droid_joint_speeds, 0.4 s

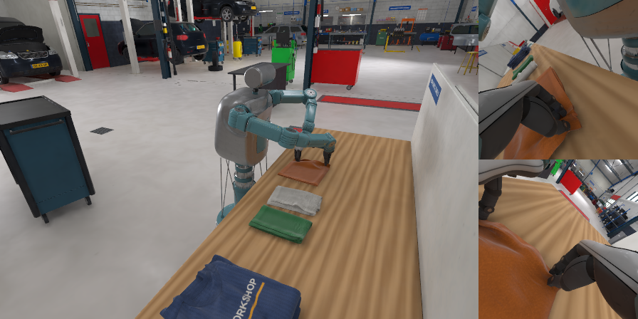R joints 87 7 -97 62 106 -46 -39, 545 61 827, 0 -1 -100, 11 99 -1, 1, tips 16 36 126, 22 52 126, 9 53 125. L joints 100 38 -121 117 93 -28 -27, 363 64 818, 0 -1 -100, 11 99 -1, 11, tips 15 -29 125, 21 -53 126, 5 -57 125. Torso joints 261. Base. Camera 704 -1514 1623, -39 80 -45, 90 43 -3

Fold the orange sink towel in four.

[0.00, 0.00, 0.00, 0.00, 0.00, 0.00, 0.00, 1.00, 0.000, 0.000, 0.000, 0.000, 0.000, 0.000, 0.000, 0.000, 0.000, 0.00, -0.02, 0.00, 0.00, -0.03, 0.01, 0.04, 1.00, 0.001, -0.023, -0.007, -0.001, 0.007, -0.003, -0.001, 0.004, -0.002, 0.000, 0.000, 0.000, 0.000]
